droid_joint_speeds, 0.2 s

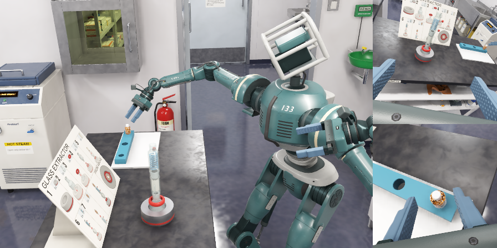R joints 51 98 -65 74 -48 40 -47, 446 -669 116, 73 5 -68, 7 -100 0, 53. L joints 9 58 56 135 -62 87 7, 300 288 358, 63 -70 -33, -71 -69 12, 110. Torso joints 368. Base. Camera 1079 943 887, -46 -78 -43, -85 52 -3

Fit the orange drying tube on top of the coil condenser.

[0.00, -0.04, 0.00, -0.05, 0.00, 0.00, -0.02, 0.52, 0.00, 0.00, 0.00, 0.00, 0.00, 0.00, 0.00, 0.00, 0.000, 0.000, 0.000, 0.00]
